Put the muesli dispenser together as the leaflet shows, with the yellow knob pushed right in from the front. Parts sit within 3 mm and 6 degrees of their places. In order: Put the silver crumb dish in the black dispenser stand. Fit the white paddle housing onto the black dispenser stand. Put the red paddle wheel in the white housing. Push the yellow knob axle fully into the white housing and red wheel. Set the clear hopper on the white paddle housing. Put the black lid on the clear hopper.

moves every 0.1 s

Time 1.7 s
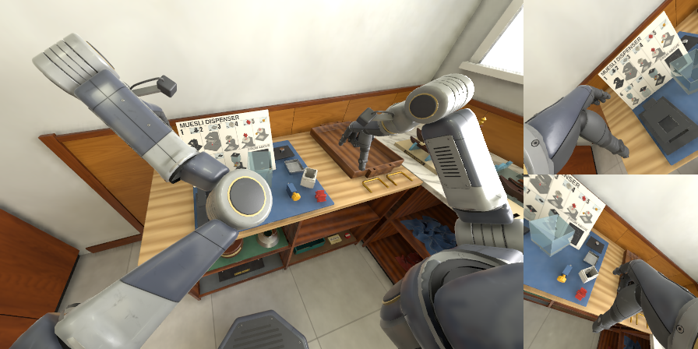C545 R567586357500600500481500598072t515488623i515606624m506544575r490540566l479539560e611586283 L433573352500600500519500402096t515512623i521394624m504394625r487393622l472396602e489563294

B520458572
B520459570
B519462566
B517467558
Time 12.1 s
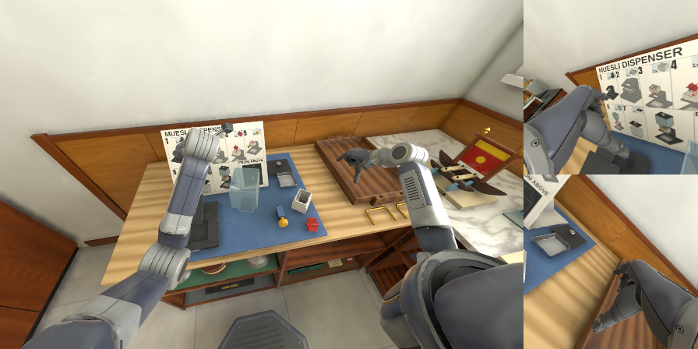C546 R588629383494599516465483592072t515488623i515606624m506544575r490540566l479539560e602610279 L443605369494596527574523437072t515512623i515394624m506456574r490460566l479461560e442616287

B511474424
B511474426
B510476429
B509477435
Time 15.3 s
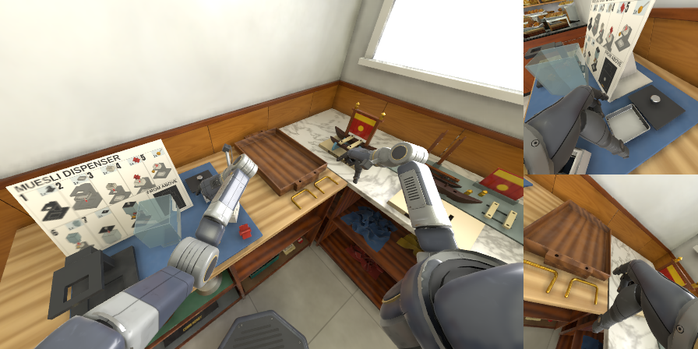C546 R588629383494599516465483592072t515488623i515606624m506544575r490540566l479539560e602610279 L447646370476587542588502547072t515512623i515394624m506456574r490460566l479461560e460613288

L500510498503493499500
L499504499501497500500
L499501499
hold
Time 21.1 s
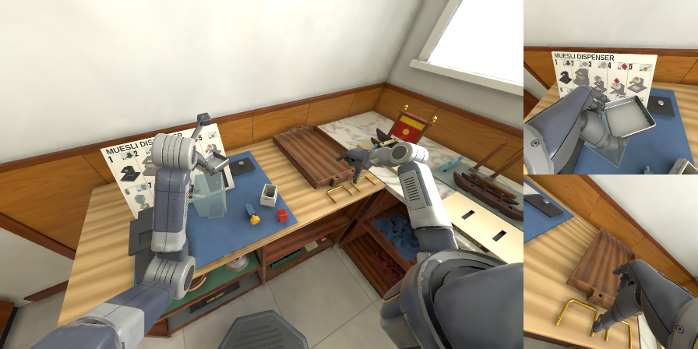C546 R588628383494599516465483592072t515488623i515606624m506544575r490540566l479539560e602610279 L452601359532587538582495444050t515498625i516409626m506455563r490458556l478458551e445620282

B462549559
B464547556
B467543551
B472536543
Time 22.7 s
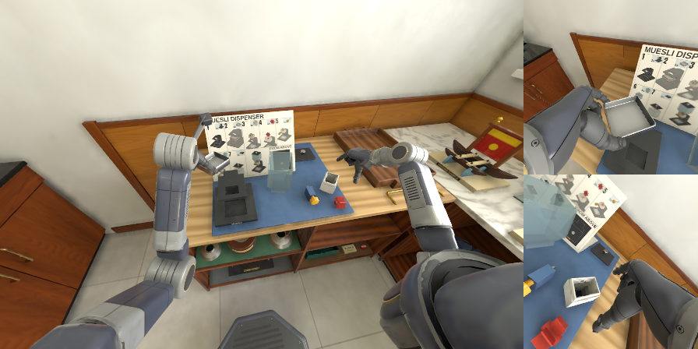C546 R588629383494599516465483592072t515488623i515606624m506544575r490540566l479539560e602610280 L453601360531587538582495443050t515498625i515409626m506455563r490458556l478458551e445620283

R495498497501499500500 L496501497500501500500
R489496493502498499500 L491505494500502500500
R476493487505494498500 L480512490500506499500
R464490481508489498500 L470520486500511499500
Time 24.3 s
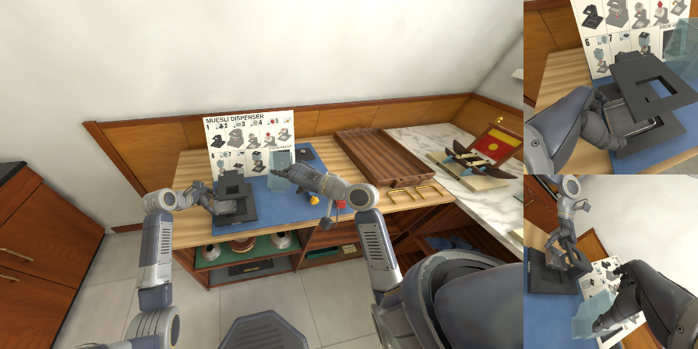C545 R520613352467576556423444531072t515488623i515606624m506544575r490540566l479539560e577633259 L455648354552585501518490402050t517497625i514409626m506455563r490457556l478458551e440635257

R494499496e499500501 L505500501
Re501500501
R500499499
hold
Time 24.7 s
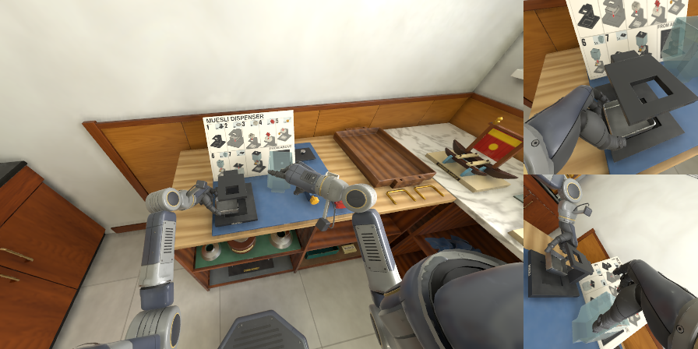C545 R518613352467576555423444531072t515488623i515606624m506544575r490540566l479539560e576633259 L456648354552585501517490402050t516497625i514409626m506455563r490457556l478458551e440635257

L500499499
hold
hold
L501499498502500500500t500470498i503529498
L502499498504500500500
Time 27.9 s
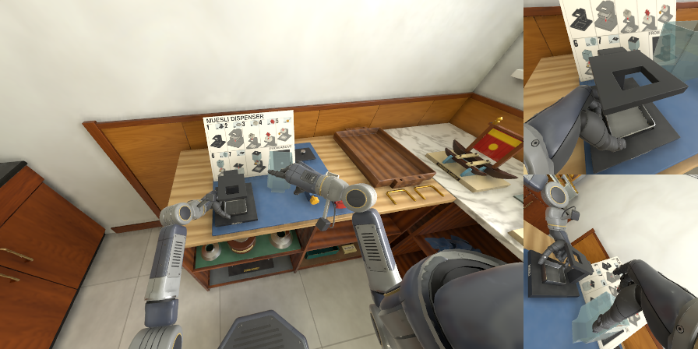C545 R518613352467576555423444531072t515488623i515606624m506544575r490540566l479539560e576633259 L464655356556582512518502402054t514500625i514407626m506455563r490457556l478458551e443637249

L498497499t500503500i500497500
L496493498t500508500i500492500m500501503r500501502l500501501
L491488497t501508499i501492499m500501506r500500504l501503503
L486485497m500500506r500501504l501502505
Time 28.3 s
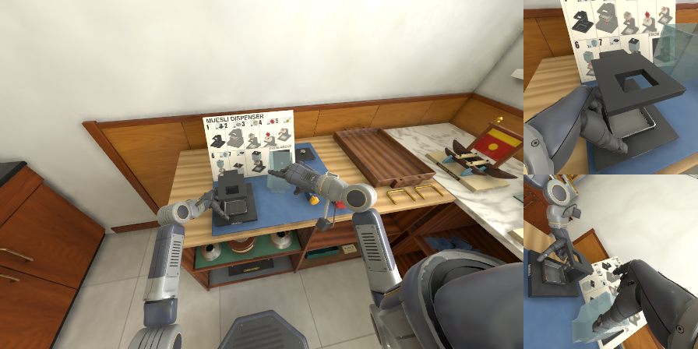C545 R518613352467576555423444531072t515488623i515606624m506544575r490540566l479539560e576633259 L462652355556582512518502402065t514507624i515399625m506456566r490458558l478460552e443637249

L481484496t500502500m500500506r500503504
L478485495t500502500i500499500m500500505r500502504l500500502
L482489496i500499500r500501505l500499503
L489493497m500500502r500499503
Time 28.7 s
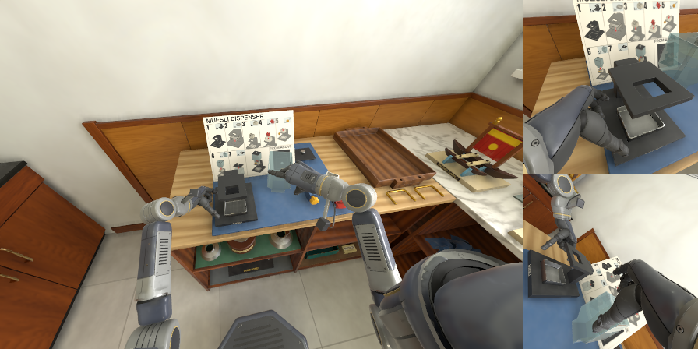C545 R518613352467576555423444531072t515488623i515606624m506544575r490540566l479539560e576633259 L455647354556582512518502402068t515510624i515397624m506456573r490460563l478461556e441636251

Lr500500502l500500502
Lr500500501
Ll501500501
Ll501500501
hold
Ri501500500m500500504 L499499499
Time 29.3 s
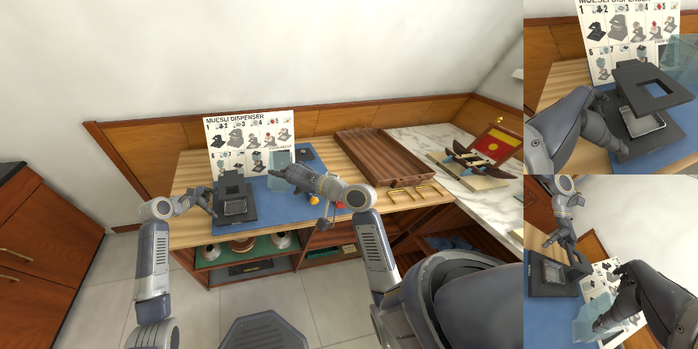C545 R518613352467576555423444531072t515488623i515605624m506544575r490540566l479539560e576633259 L453646354556582512518502402069t515510624i515397625m506456574r490460566l479461559e441636251

Ri504500500m499504521
Ri507501500m499526542
Ri507501500m500551543
Rm501554526
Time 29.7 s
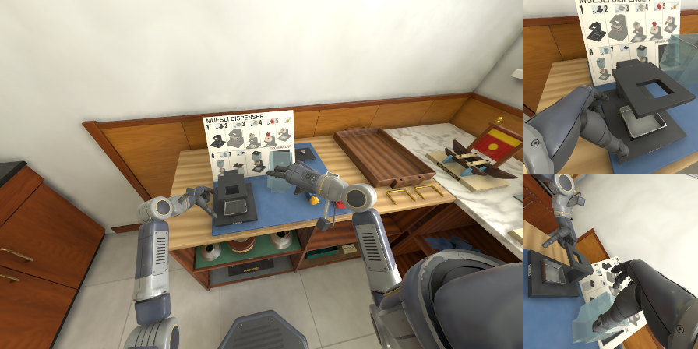C545 R518613352467576555423444531091t515488623i523606624m505581623r490540566l479539560e576633259 L453646354556582512518502402069t515510624i515397625m506456574r490460566l479461559e441636251

Rm501534506
Rm501516500
hold
Rt500503501i500497501m501500500
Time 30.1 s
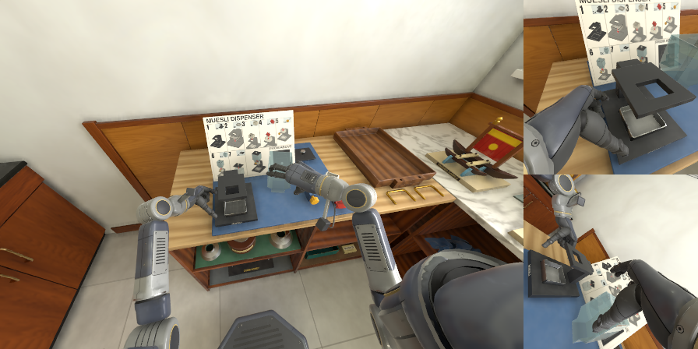C545 R518613352467576555423444531096t515488623i524606624m506605626r490540566l479539560e576633259 L453646354556582512518502402069t515510624i515397625m506456574r490460566l479461559e441636251

R503500501t500505502i500495502m500495500r500500499l500500499 L499498498501501501500
R508502504t500502501i500498501m500498500r499500500l501500500 L496495497502503503500
R520504510r499500500 L491489495503507508500
R532506516r500500501 L486482493506510512500
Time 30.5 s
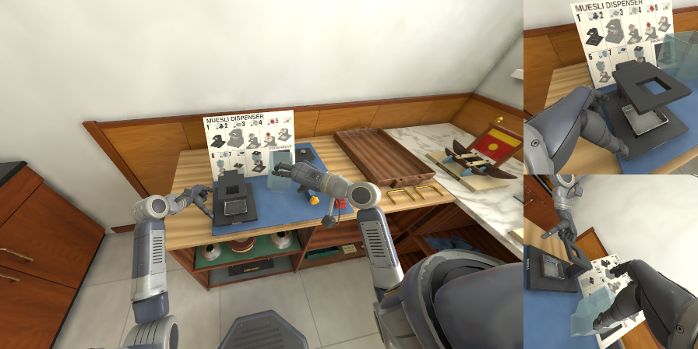C545 R525614355467576555423444531096t515491624i524603625m507603626r490540566l479539560e578633260 L450643352550586511510507401069t515510624i515397625m506456574r490460566l479461559e441636252

R543507523499500499500 L484479492509514516500
R549507527497500497500 L483478491511516518500
R550509529492500494500e538472526 L484478491512517517500
R549511529487500491500r500500499e540464532 L485479490513517516500
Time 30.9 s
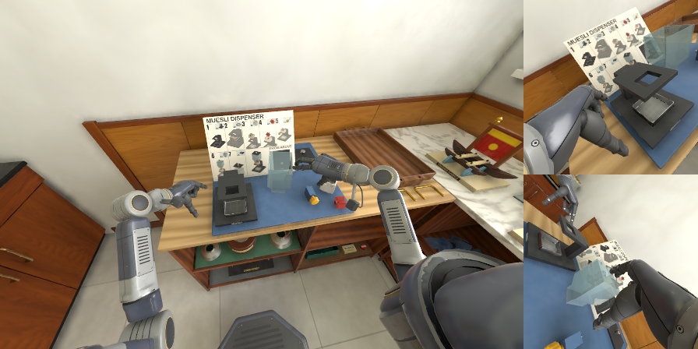C545 R546619367472583548420452536096t515491624i524603625m507603625r490540567l479539560e590625267 L442634349530594517483523404069t515510624i515397625m506456574r490460566l479461559e438635254

R547514530482500489500e535459539 L486480490515517515500
R544518530479500487500e527455544 L486481490517517514500
R542522529478500486500e518454546 L485481490518517512500
R541525528479500486500 L484480490519517511500
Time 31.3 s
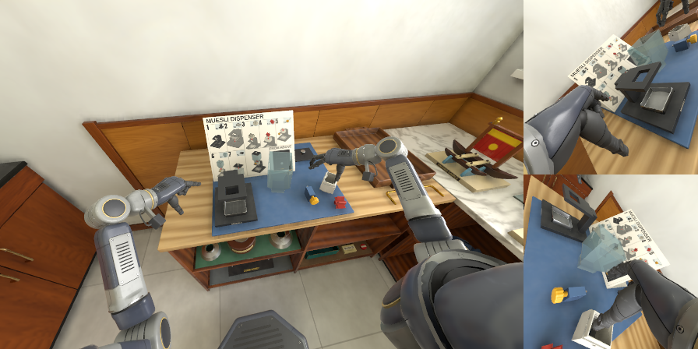C545 R563627378486596523414477545096t515491624i524603625m507603625r490540566l479539560e602606285 L436626346518593533457538418069t515510624i515397625m506456574r490460566l479461559e436635253

R536525525482501488500 L483479489520517509500
R530522521486501491500 L482479489520517507500
R520515512491501494500 L482480490518515505500
R510507505496500497500 L483482491516513503500
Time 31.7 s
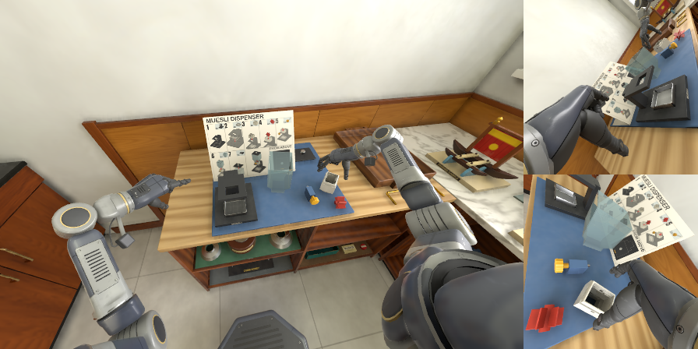C546 R577636386500600501412499548096t515491624i524603625m507603625r490540566l479539560e600594300 L428616342520580556434553447069t515510624i515397625m506456574r490460566l479461559e433635252

R504503501 L488487493510508502500
L493493495505504501500
hold
hold
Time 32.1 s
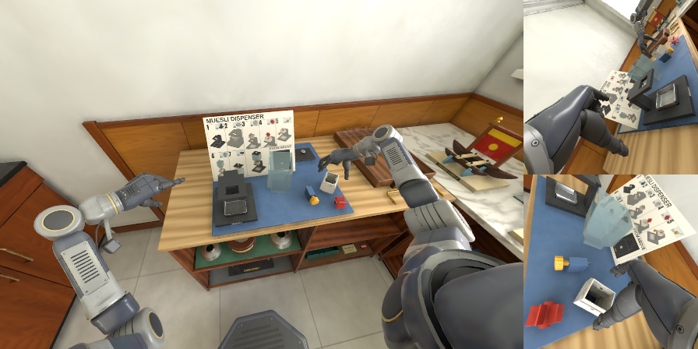C545 R578637387500600501412500547096t515491624i524603625m507603625r490540566l479539560e599593301 L426613341522576561430556455069t515510624i515397625m506456574r490460566l479461559e431634254

hold
hold
hold
L498500499
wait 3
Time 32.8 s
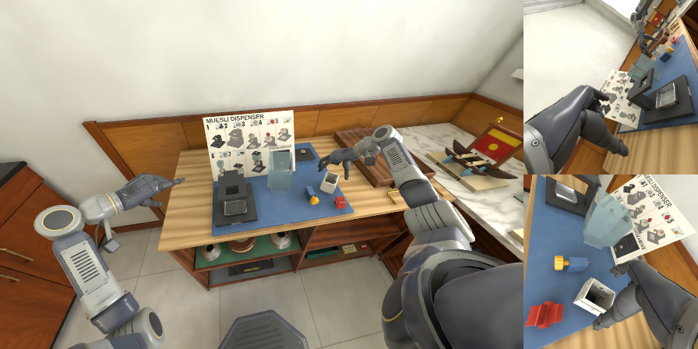C545 R578637387500600501412500548096t515491624i524603625m507603625r490540566l479539560e599593301 L426613341522576561430556455069t515510624i515397625m506456574r490460566l479461559e431634254

R500502498t500510501i500493501m500492500
R500506498499501500500t500514501i500489501m500489500
R500512498t500512500i500490500m500489500
R499518498t500509499i500492499m500488500
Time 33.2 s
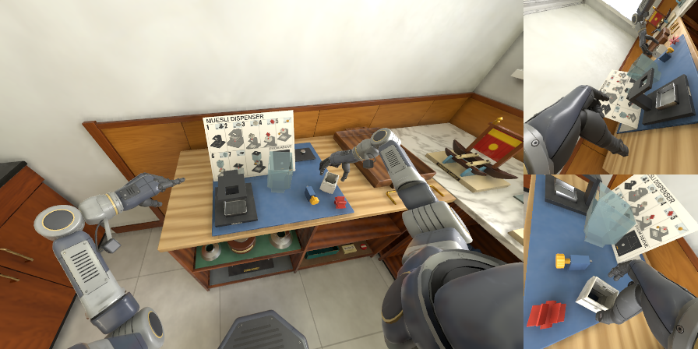C545 R578641386500600499412500548072t515505625i524591626m506591626r490540566l479539560e598594301 L426613341522576561430556455069t515510624i515397625m506456574r490460566l479461559e431634254

R499520498t500510499i500492499m500488500
R500518498t500512500i500490500m500488500
R500512498t500505500i500489500m500495500
R500507499t500499500i500499500m500500499
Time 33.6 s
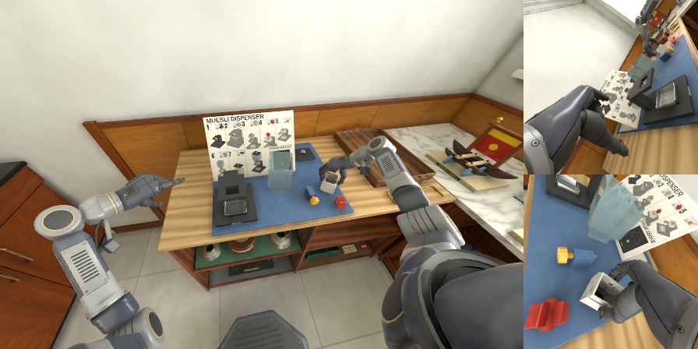C545 R578648386500600500412500548056t515511624i524582626m507583626r490540566l479539560e597597301 L426613341522576561430556455069t515510624i515397625m506456574r490460566l479461559e431634254

Rt500508500i500498500m500496499l500500499
Rt501518498i499494499m500492498r500500497l500500497
R500500498t501524496i499490499m499488498
Ri499489499r500500497l501500497
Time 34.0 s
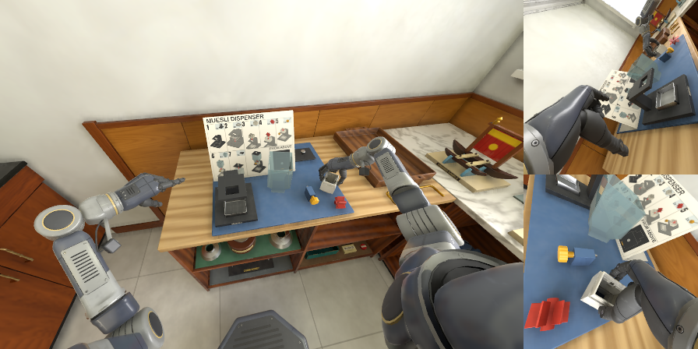C545 R578648386500600500412500548054t515514624i524583625m506583625r490540563l479539557e597597301 L426613341522576561430556455069t515510624i515397625m506456574r490460566l479461559e431634254

Rt501523496i499487499m500486498r500500497
R500498499r500500497l501501498 L500499499
R499495499r500500497l500500498e502496500
R496486497e505495498
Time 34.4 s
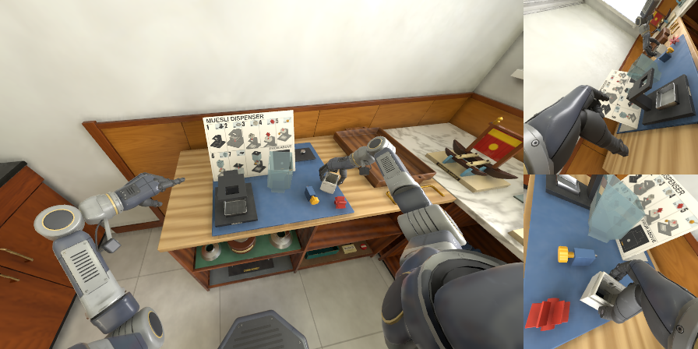C545 R578648386500600499412501548053t515514624i524582625m507582626r490540560l479540555e597597301 L426613341522576561430556455069t515510624i515397625m506456574r490460566l479461559e431634254

R491475496t502523496i499488499r500501497l500500498e506494497
R482464493500502500500e508494495
R473456489500503499500e509494494
R467452485500506499500r499501499l500501499e509494494
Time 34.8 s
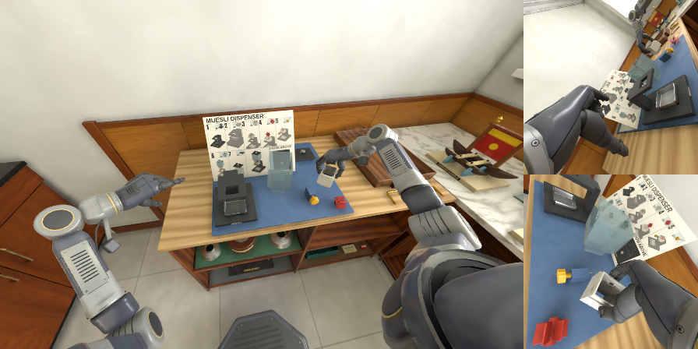C546 R569631383501600500414501551053t516514624i524582625m507582626r490541558l479540553e601595298 L426613341522576561430556455069t515510624i515397625m506456574r490460566l479461559e431634254

R464452484500509498500e508492495
R462454482500512497500e507489498
R460456480500514497500m499487497r500501499l500501499e505486503
R458459479500516497500e502483508
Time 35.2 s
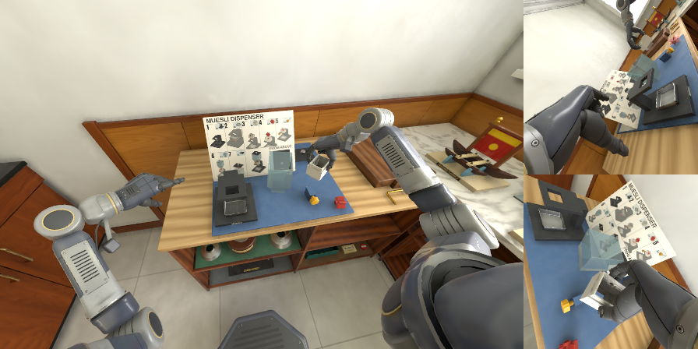C545 R553612375506600500425505567053t516514624i523582625m506582626r490542557l478541551e604590297 L426613341522576561430556455069t515510624i515397625m506456574r490460566l479461559e431634254

R454464479499517497500e497481514
R450472479499518497500t501523496r500502499e489479522
R446479480499518497500e481479528
R443487482498518497500e473479533
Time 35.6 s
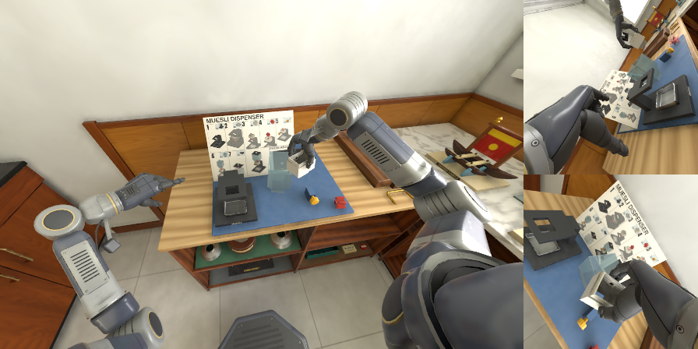C545 R531601367511599496446509583053t516514624i523582625m506582625r490543556l478542551e600582305 L426613341522576561430556455069t515510624i515397625m506456574r490460566l479461559e431634254

R441494484498518497500e464479536
R440500486498517497500e456484535
R440504489498516498500e447486533
R441508491498515498500e444489528
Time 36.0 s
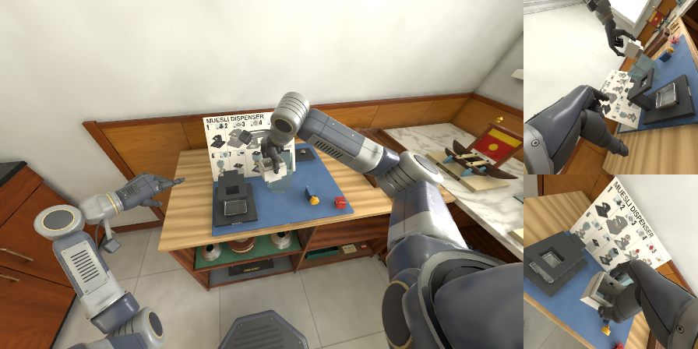C545 R509602362513599491466513593053t516514624i523582625m506582625r490543556l478542551e582574320 L426613341522576561430556455069t515510624i515397625m506456574r490460566l479461559e431634254

R441511492499513498500e440492523
R442513494499510498500e441497516
R443514495499507499500e443499510
R450513495500504500500e451499505
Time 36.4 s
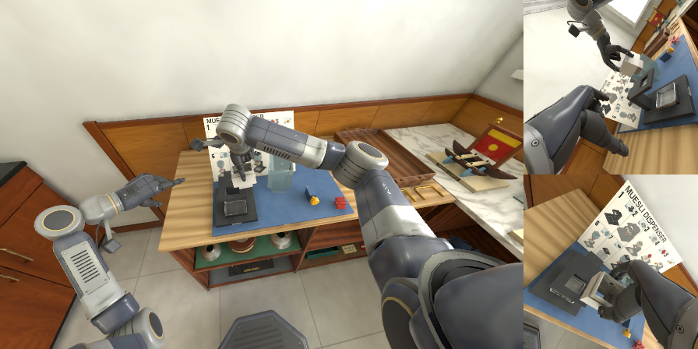C545 R484608360515598487481516597053t516514624i523582625m506582625r490543556l478542551e557572328 L426614341522576561430556455069t515510624i515397625m506456574r490460566l479461559e431634254

R460511496e462502501
R475507498e475500500
R489504498e487500500
R497500499t500523496
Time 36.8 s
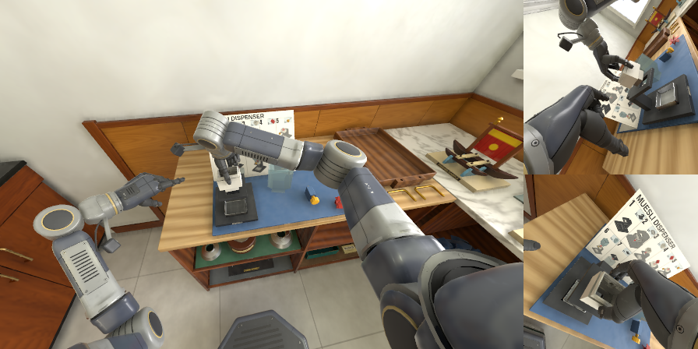C546 R471611359515598487483516597053t516514624i523582625m506582625r490543556l478542551e545571328 L426613341522576561430556455069t515510624i515397625m506456574r490460566l479461559e431634254

hold
R501499499
hold
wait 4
R502499499
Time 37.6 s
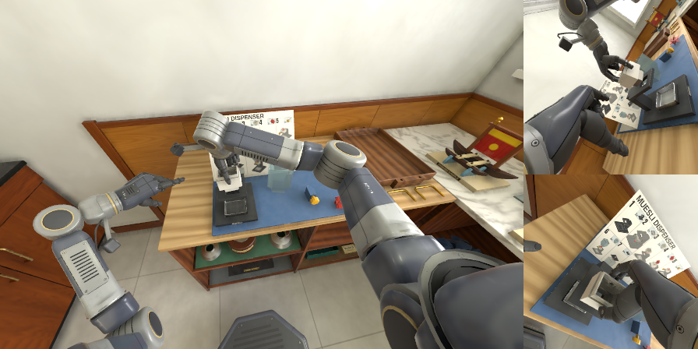C546 R471611359514598487482515597053t515514624i523582625m506582625r490543556l478542551e545572328 L426613341522576561430556455069t515510624i515397625m506456574r490460566l479461559e431634254

hold
hold
hold
R501500499500500499500
R501501498500500498500
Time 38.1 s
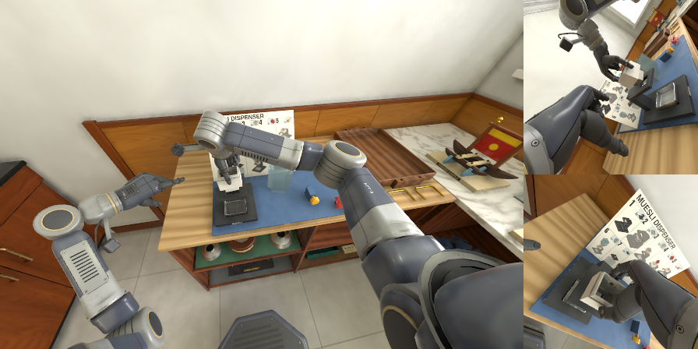C545 R471611359515598487482516597053t515514624i523582625m506582625r490543556l478542551e545572328 L426613341522576561430556455069t515510624i515397625m506456574r490460566l479461559e431634254

R501503498500499498500
R501505499
R501506499
R500505500
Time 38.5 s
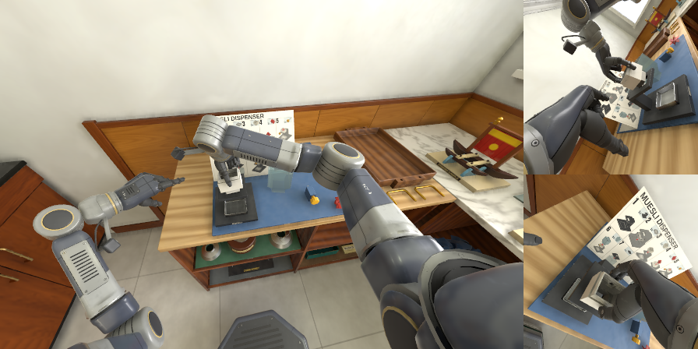C545 R471614359517598487482516597053t515514624i523582625m506582625r490543556l478542551e545573328 L426613341522576561430556455069t515510624i515397625m506456574r490460566l479461559e431634254

R499502501
hold
R501500499502500502500
R503500497505501505500
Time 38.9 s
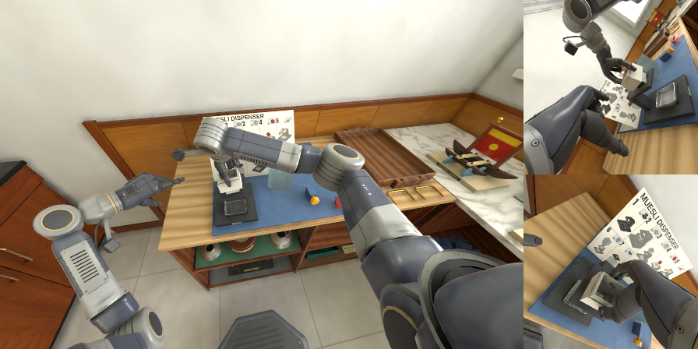C545 R471615359515598489482514597053t515513624i523582625m506582625r490543556l478542551e545573328 L426613341522576561430556455069t515510624i515397625m506456574r490460566l479461559e431634254

R505501495506501507500
R506503494506500508500
R507504495506500507500
R505505495505500505500
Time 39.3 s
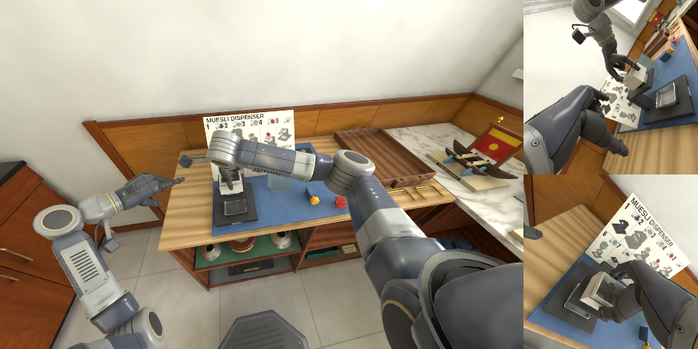C546 R472616357504600498481503598053t515514624i523582625m506582625r490543556l478542551e552578327 L426613341522576561430556455069t515510624i515397625m506456574r490460566l479461559e431634254

R503506496503500503500
R502507498
R502506499
R501504499
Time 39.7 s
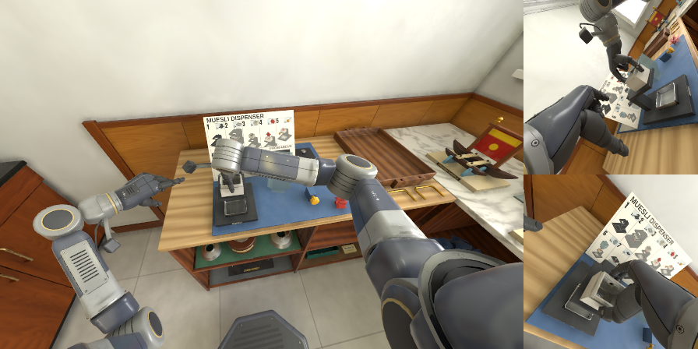C545 R473619357502600499481501598053t515514624i523582625m506582625r490543556l478542551e555580326 L426613341522576561430556455069t515510624i515397625m506456574r490460566l479461559e431634254

hold
hold
hold
R501500499t500512499i500494500m500494499
Rt499500500i500499500m500499500
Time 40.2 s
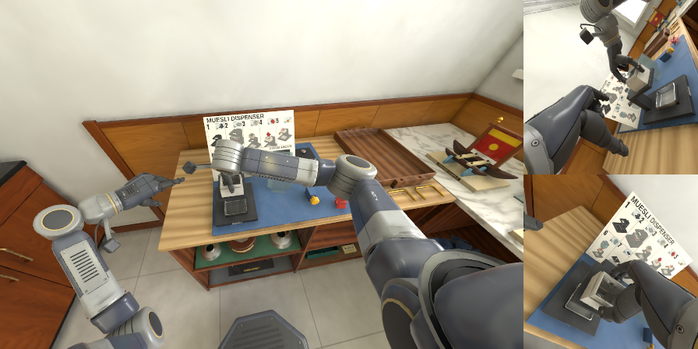C545 R473620357502600499481501598054t515513624i524582626m506582625r490543556l478542551e555581326 L426613341522576561430556455069t515510624i515397625m506456574r490460566l479461559e431634254

R502498499t500499500i500501500m500501500
R502494499t500498500i500503500m500503500e500494501
R501483498t500497500i500504500m500504500e499489502
R501473498t500492500i500507500m500508500r500499502l500499501e497486503
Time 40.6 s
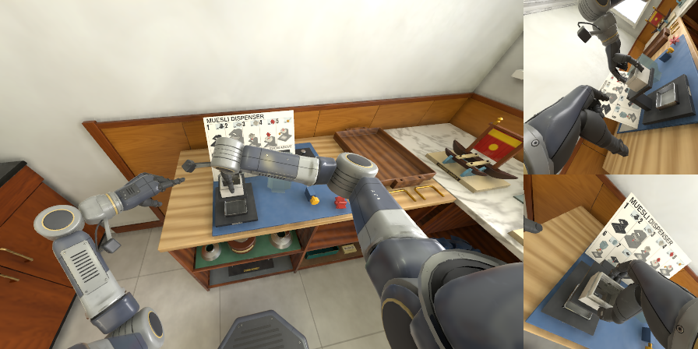C546 R473617357502600499481501598060t515510625i524585626m506585626r490543556l478542551e555579327 L426613341522576561430556455069t515510624i515397625m506456574r490460566l479461559e431634254

R500476498t500486500i500512500m500512500r500496504l501498503e497487503
R500484499t500489500i500509500m500509500r500499505l501498505e498491502
R501492500r500499503e499498500
R501497500r500501504e499499500
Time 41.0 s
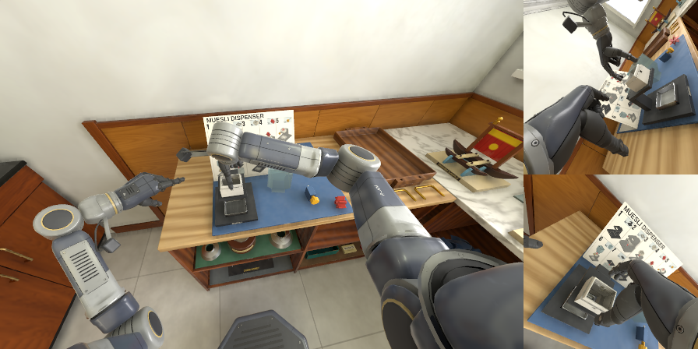C545 R473609357502600499481501598084t515497625i524596626m506596626r490541561l479539556e554575328 L426613341522576561430556455069t515510624i515397625m506456574r490460566l479461559e431634254

Rl500500502
Rr500500503
R501499499t500504500i500497500m500496500r500499503l500500503
R504498500t500511500i500489500m500489500
